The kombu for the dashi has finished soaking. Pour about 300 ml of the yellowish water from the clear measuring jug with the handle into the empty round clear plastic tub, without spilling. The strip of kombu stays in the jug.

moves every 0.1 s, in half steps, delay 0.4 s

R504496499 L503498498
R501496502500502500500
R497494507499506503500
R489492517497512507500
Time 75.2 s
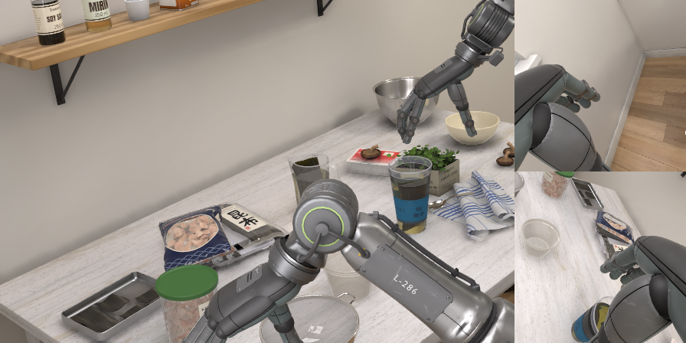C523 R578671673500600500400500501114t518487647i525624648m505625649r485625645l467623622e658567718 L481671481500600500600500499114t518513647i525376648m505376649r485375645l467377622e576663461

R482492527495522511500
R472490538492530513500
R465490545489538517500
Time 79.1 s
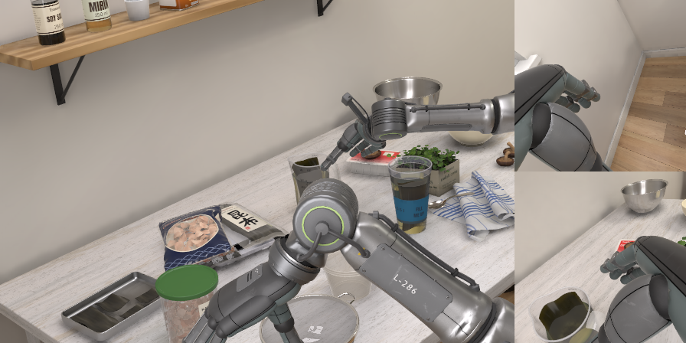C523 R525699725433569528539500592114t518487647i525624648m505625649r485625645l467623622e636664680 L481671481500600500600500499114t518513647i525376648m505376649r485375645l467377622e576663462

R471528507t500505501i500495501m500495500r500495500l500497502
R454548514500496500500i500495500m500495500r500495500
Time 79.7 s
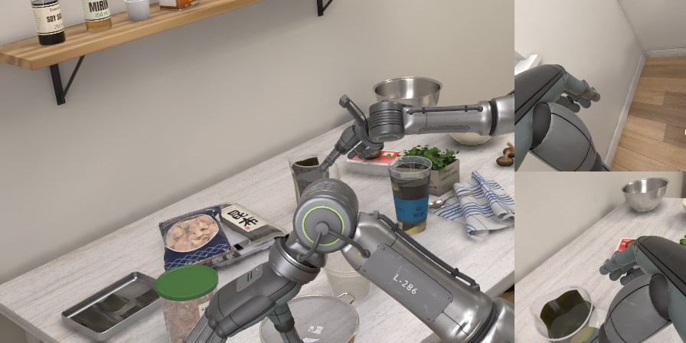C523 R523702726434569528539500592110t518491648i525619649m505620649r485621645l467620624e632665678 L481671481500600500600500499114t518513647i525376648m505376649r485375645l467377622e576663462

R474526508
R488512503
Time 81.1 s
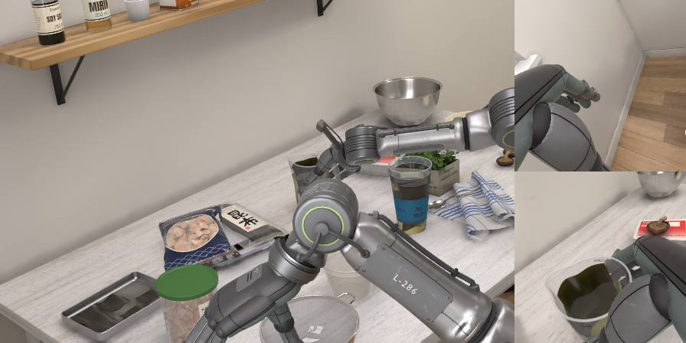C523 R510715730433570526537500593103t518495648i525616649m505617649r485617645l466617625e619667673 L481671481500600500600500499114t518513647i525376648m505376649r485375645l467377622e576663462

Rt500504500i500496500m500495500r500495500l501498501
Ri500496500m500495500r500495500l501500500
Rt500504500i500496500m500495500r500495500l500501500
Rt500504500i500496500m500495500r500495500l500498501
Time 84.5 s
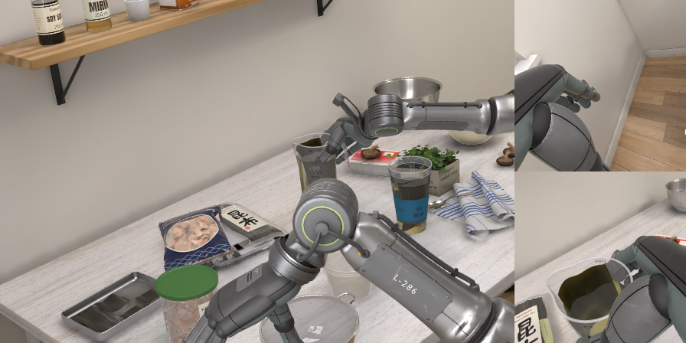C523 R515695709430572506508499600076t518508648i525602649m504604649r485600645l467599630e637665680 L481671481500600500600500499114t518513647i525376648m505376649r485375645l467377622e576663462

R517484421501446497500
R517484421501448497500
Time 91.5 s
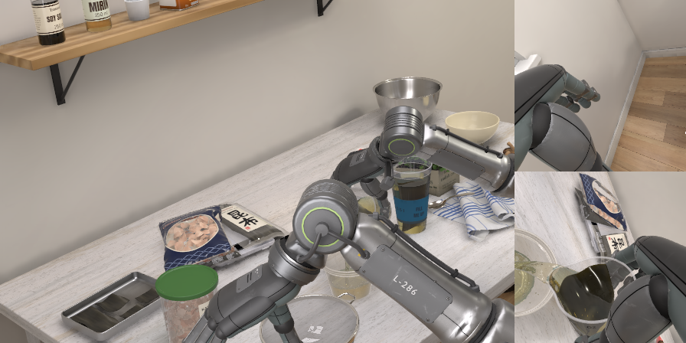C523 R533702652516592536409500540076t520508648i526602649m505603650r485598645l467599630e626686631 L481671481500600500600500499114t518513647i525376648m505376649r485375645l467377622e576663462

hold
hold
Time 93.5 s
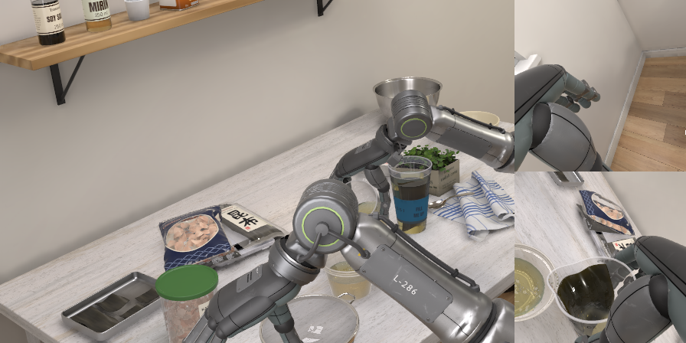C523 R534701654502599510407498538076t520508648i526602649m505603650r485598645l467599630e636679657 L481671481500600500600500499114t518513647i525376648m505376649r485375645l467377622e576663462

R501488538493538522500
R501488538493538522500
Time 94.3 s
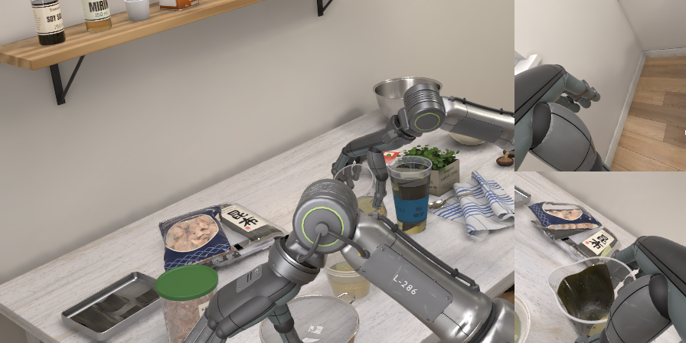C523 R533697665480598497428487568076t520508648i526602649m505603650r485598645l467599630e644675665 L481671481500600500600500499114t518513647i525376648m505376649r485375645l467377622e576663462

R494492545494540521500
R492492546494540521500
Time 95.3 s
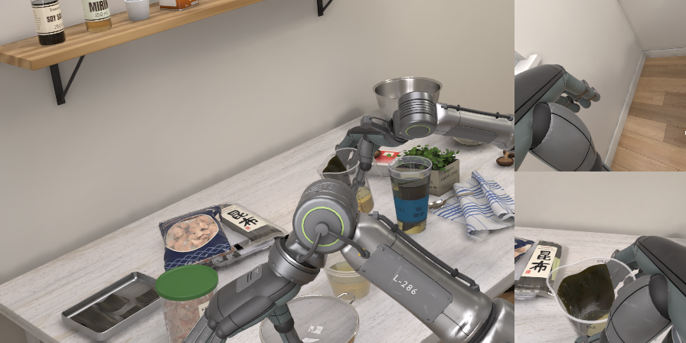C523 R528696684454589504478484596076t520508648i526601649m505603650r485598644l467599630e642674667 L481671481500600500600500499114t518513647i525376648m505376649r485375645l467377622e576663462

R476496573494540521500
R471496584493540522500
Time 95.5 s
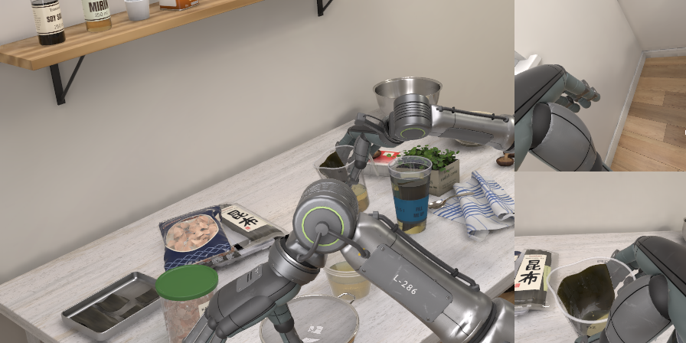C523 R526696689450586508489485598076t520508648i526601649m505603650r485598644l467599630e639674668 L481671481500600500600500499114t518513647i525376648m505376649r485375645l467377622e576663462

R468500593492538520500
R462508606493536519500
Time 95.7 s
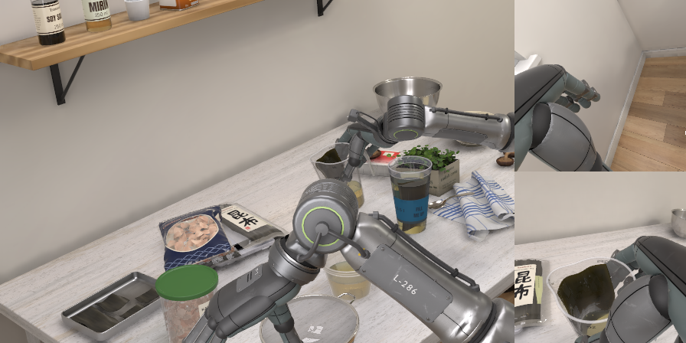C523 R524696694447584511501487599076t519508648i526601649m505603650r485598644l467599630e637672669 L481671481500600500600500499114t518513647i525376648m505376649r485375645l467377622e576663462

R461522615496532515500
R464540608498524511500
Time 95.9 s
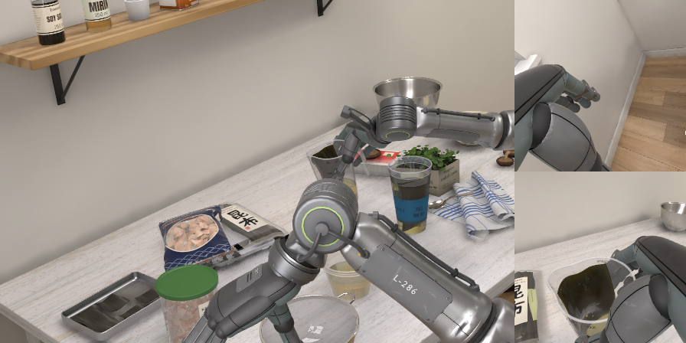C523 R522696700443581516512489599076t519508648i526601649m505603650r485598644l467599630e633671671 L481671481500600500600500499114t518513647i525376648m505376649r485375645l467377622e576663462

R470556592
R481564565501508504500
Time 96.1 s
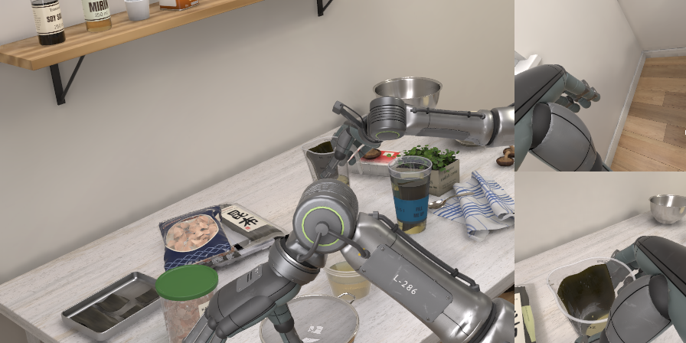C523 R519696708441578520523493597076t519508648i526601649m505603650r485598644l467599630e629668674 L481671481500600500600500499114t518513647i525376648m505376649r485375645l467377622e576663462

R490562543
R495548522
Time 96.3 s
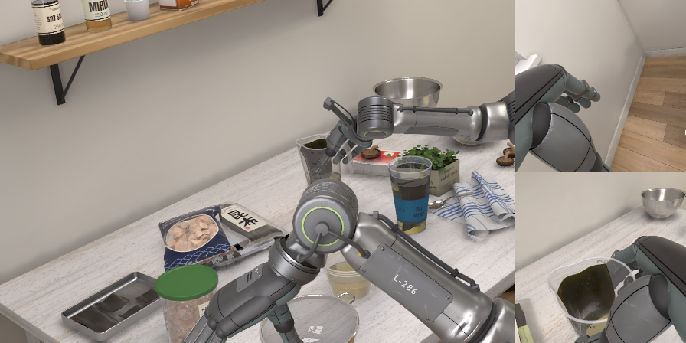C523 R515698718439576524531496595076t519508648i526601649m505603650r485598644l467599630e624666676 L481671481500600500600500499114t518513647i525376648m505376649r485375645l467377622e576663462

R499536510500500500500
R501524502
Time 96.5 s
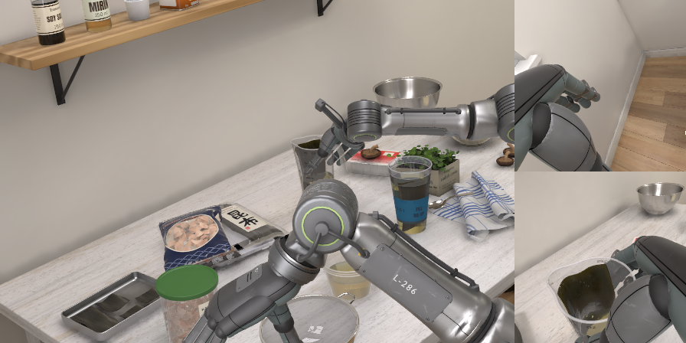C523 R512703725439575525535497594076t519508648i526601649m505603650r485598644l467599630e620665676 L481671481500600500600500499114t518513647i525376648m505376649r485375645l467377622e576663462

R502516499
R503510498
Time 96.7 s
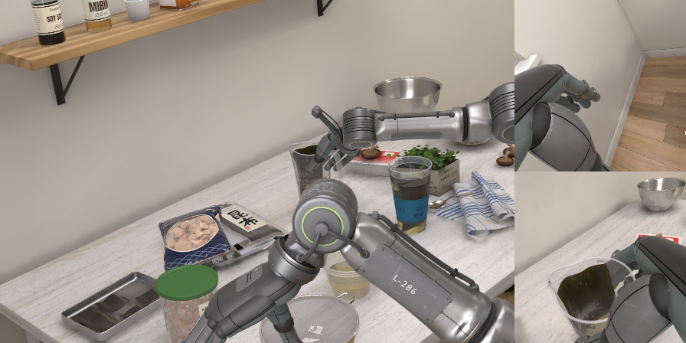C523 R511708729439574526536497593076t519508648i526601649m505603650r485598644l467599630e619665675 L481671481500600500600500499114t518513647i525376648m505376649r485375645l467377622e576663461

R503508498
hold
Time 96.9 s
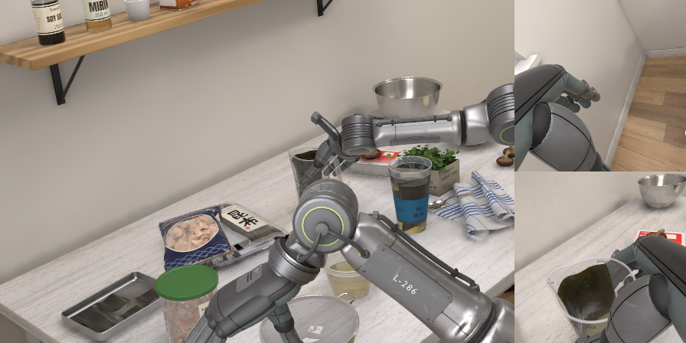C523 R511712730439575526536497593076t519508648i526601649m505603650r485598644l467599630e618665674 L481671481500600500600500499114t518513647i525376648m505376649r485375645l467377622e576663461

hold
hold
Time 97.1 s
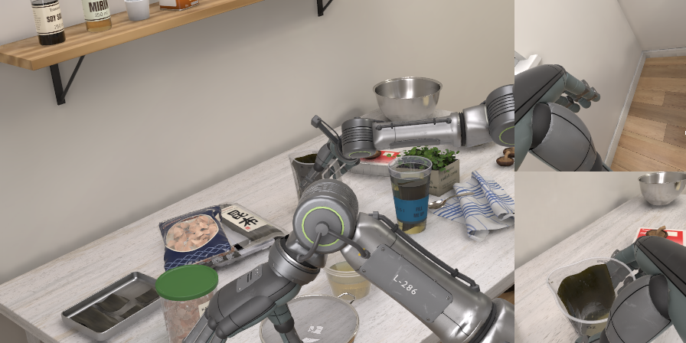C523 R511713730439575526536497593076t519508648i526601649m505603650r485598644l467599630e618666674 L481671481500600500600500499114t518513647i525376648m505376649r485375645l467377622e576663461

Rt500526498i499486499m500491499r500497500
Rt500509500i500495500m500497500r500499500
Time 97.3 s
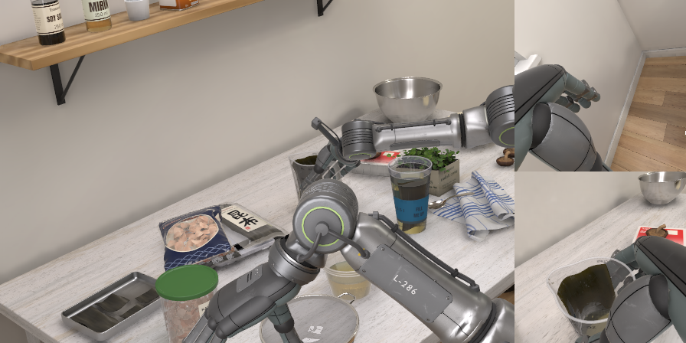C523 R511714730439575526536497593076t519508648i526601649m505603650r485598644l467599630e618666673 L481671481500600500600500499114t518513647i525376648m505376649r485375645l467377622e576663461

Rt500499500i500501500m500501500r500501500
Rl500501500
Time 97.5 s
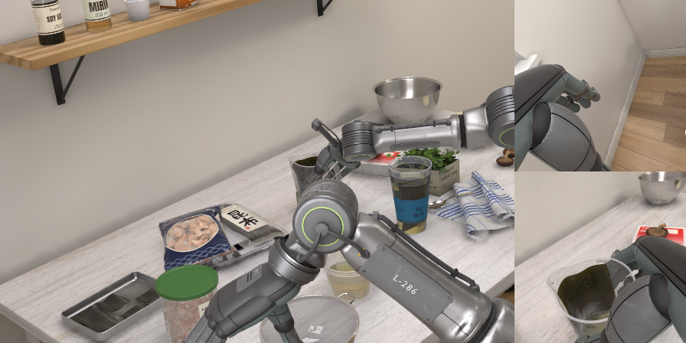C523 R511715730439575526536497593076t519508648i526601649m505603650r485598644l467599630e618666673 L481671481500600500600500499114t518513647i525376648m505376649r485375645l467377622e576663462

Ri500501500m500501500r500501500l500502500
Rt500500501m500501500r500501500l500502500
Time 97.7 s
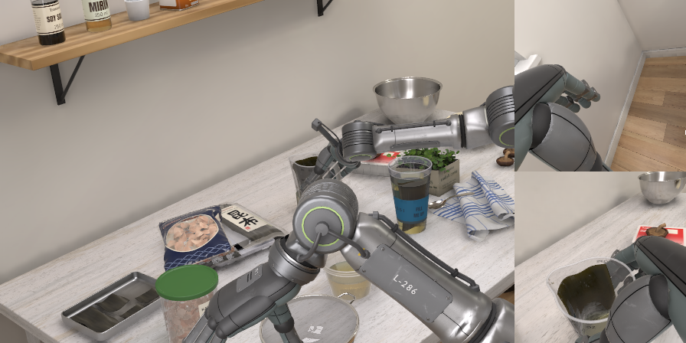C523 R511715730439575526536497593077t519508648i525602649m504604650r485598645l467599630e618666673 L481671481500600500600500499114t518513647i525376648m505376649r485375645l467377622e576663462

Rt500498500i500502500m500503500r500503500l500503500
Rt500494500i500508500m500506500r500509500l501504500
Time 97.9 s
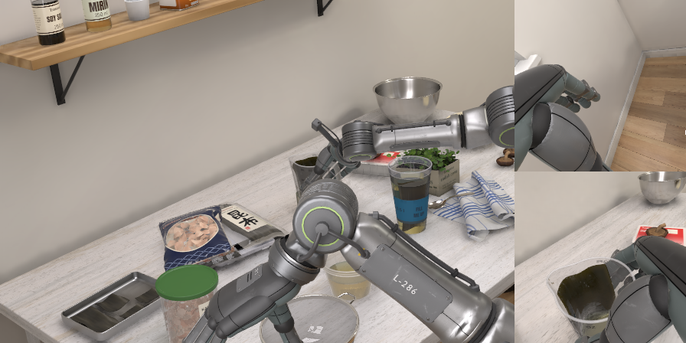C523 R511715730439575526536497593080t519506648i526603649m504605650r485599644l467599630e618666673 L481671481500600500600500499114t518513647i525376648m505376649r485375645l467377622e576663462

Rt499491500i500511500m500509500r500514500l501509498
Rt499490500i499511500m500510500r501513500l500511496
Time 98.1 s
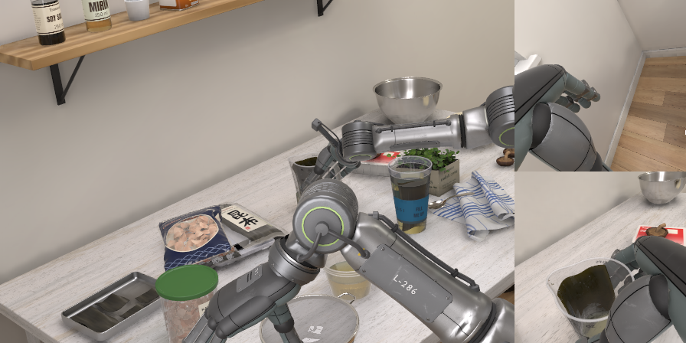C523 R511715730439575526536497593081t519506648i526604649m504605650r485600644l467600630e618666673 L481671481500600500600500499114t518513647i525376648m505376649r485375645l467377622e576663462

Rt499490499i499509500m500510499r501511500l499513495
Rt500492498i500508499m500509499r500509500l499511495
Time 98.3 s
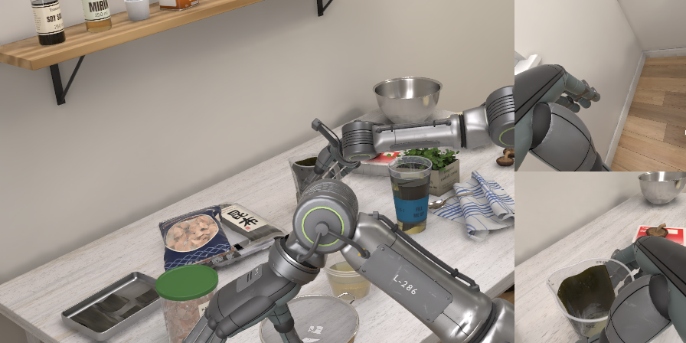C523 R511714730439575526536497593084t519504649i526605649m504607650r485602645l467602630e618666673 L481671481500600500600500499114t518513647i525376648m505376649r485375645l467377622e576663462

Ri500505499r500508500l500507497
Rt500497499l500504498
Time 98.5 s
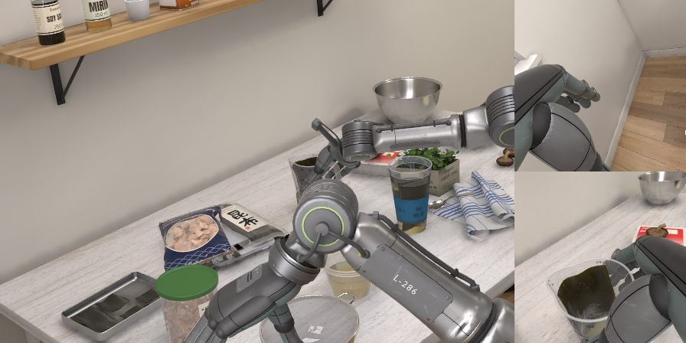C523 R511714730439575526536497593098t518497649i526614649m504614650r485612645l468608629e618666673 L481671481500600500600500499114t518513647i525376648m505376649r485375645l467377622e576663462

hold
hold
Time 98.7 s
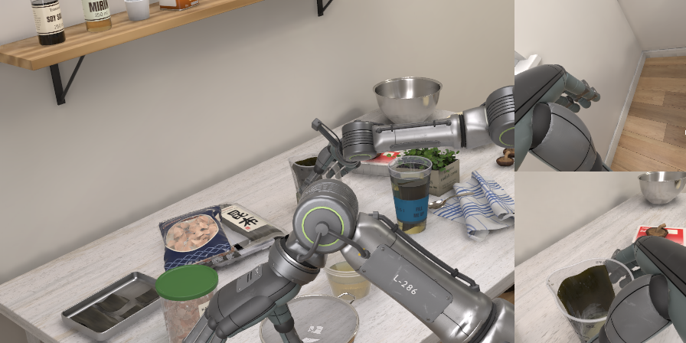C523 R511714730439575526536497593111t518491648i525621649m504620649r485619645l467618625e618666673 L481671481500600500600500499114t518513647i525376648m505376649r485375645l467377622e576663462

hold
hold
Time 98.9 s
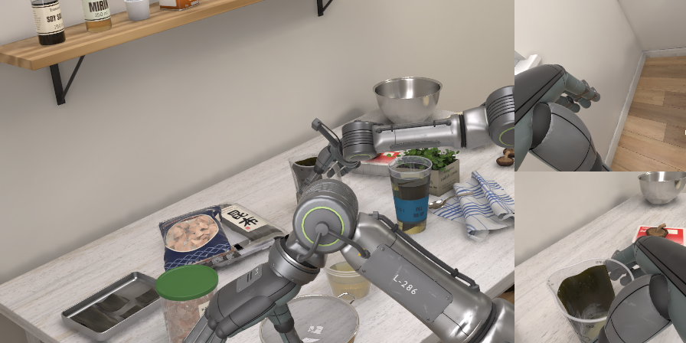C523 R511714730439575526536497593114t518488647i525624648m504624649r485624645l467621624e618666673 L481671481500600500600500499114t518513647i525376648m505376649r485375645l467377622e576663462

hold
R507490496
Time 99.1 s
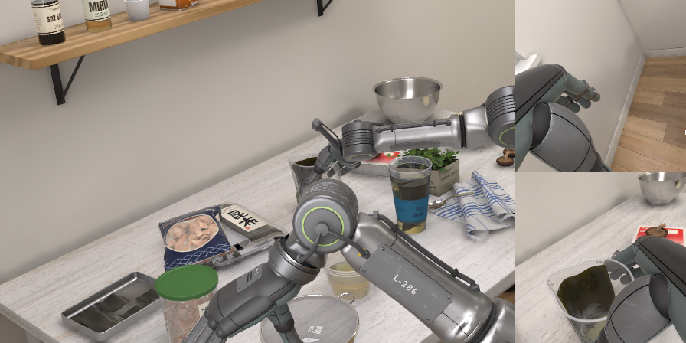C523 R511714730439575526536497593114t518487647i525624648m504624649r485625645l467623622e618666673 L481671481500600500600500499114t518513647i525376648m505376649r485375645l467377622e576663462

R516478492
R531460485
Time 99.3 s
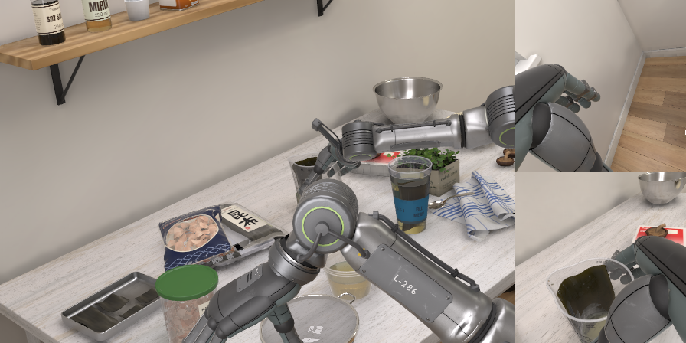C523 R511714730439575526536497593114t518487647i525624648m504624649r485625645l467623622e618666673 L481671481500600500600500499114t518513647i525376648m505376649r485375645l467377622e576663462

R544440480
R556420475
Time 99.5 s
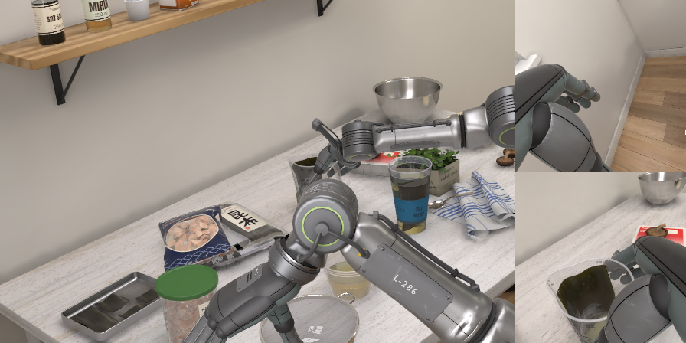C523 R511714730439575526536497593114t518487647i525624648m504624649r485625645l467623622e618666673 L481671481500600500600500499114t518513647i525376648m505376649r485375645l467377622e576663462

R561406472
R559402473
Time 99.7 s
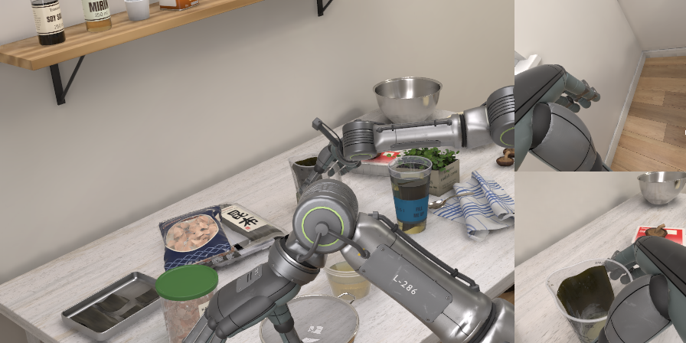C523 R512713729439575526536497593114t518487647i525624648m504624649r485625645l467623622e620666674 L481671481500600500600500499114t518513647i525376648m505376649r485375645l467377622e576663462

R553408475
R540426481
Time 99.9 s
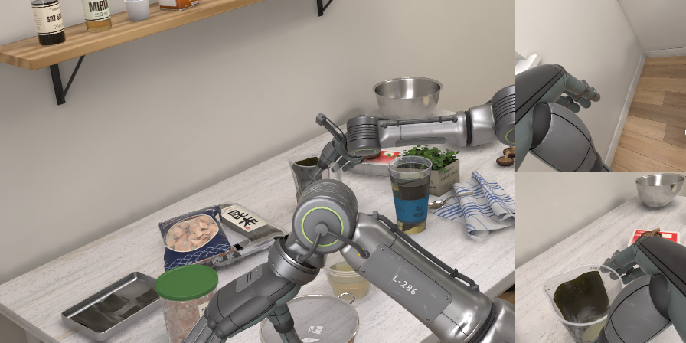C523 R515708728439575526536497593114t518487647i525624648m504624649r485625645l467623622e625665677 L481671481500600500600500499114t518513647i525376648m505376649r485375645l467377622e576663462

R527446487
R516470492
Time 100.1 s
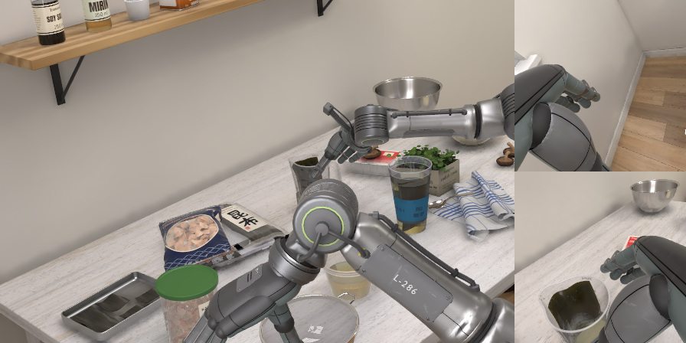C523 R520701726439574526536497593114t518487647i525624648m504624649r485625645l467623622e630664680 L481671481500600500600500499114t518513647i525376648m505376649r485375645l467377622e576663462

hold
R505492497
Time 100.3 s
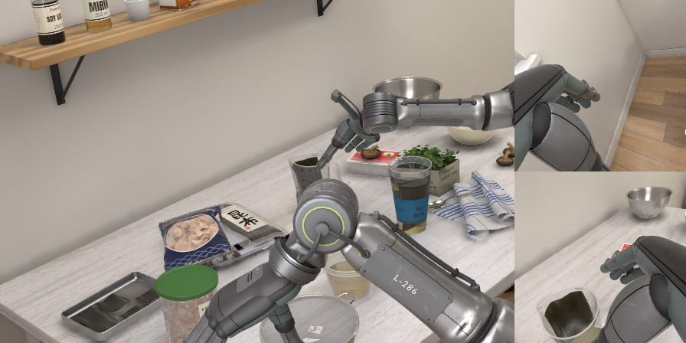C523 R524694724439574526536497593114t518487647i525624648m504624649r485625645l467623622e634661684 L481671481500600500600500499114t518513647i525376648m505376649r485375645l467377622e576663462

hold
hold
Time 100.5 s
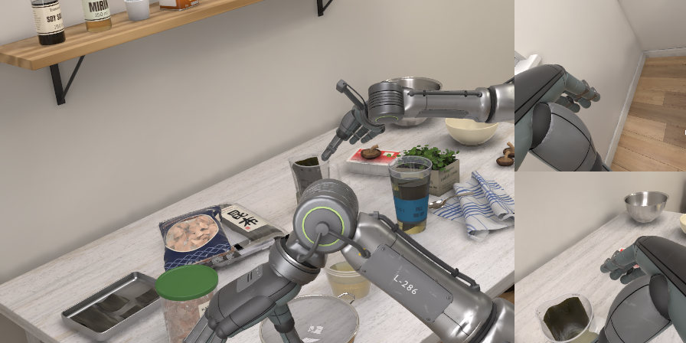C523 R526690723439575526536497593114t518487647i525624648m504624649r485625645l467623622e635660685 L481671481500600500600500499114t518513647i525376648m505376649r485375645l467377622e576663462

hold
hold
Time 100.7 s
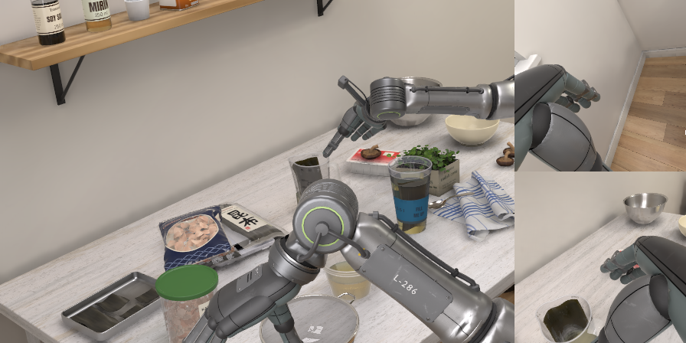C523 R527689723439575526536497593114t518487647i525624648m504624649r485625645l467623622e635660686 L481671481500600500600500499114t518513647i525376648m505376649r485375645l467377622e576663462

hold
hold
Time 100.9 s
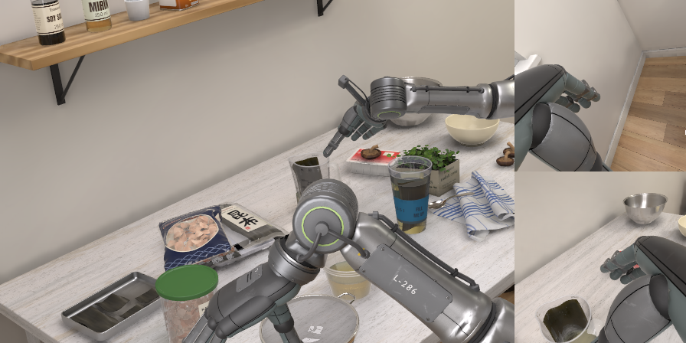C523 R527689723439575526536497593114t518487647i525624648m504624649r485625645l467623622e635660686 L481671481500600500600500499114t518513647i525376648m505376649r485375645l467377622e576663462

hold
hold
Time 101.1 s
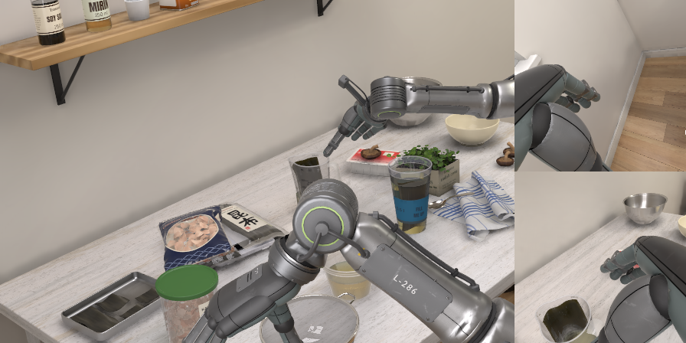C523 R527689723439575526536497593114t518487647i525624648m504624649r485625645l467623622e635660686 L481671481500600500600500499114t518513647i525376648m505376649r485375645l467377622e576663462

hold
hold
